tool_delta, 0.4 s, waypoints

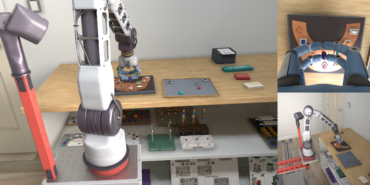R -73 460 1102, -2 94 34, 100 -1 7, 0, tips 18 -10 128, 18 6 127, -18 13 131, -18 -13 130. Base. Camera 518, -2 45 89, 100 5 0

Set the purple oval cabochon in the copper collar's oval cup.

R501466523499500506501t500500500i500500500m500491495r500508495 B500500500
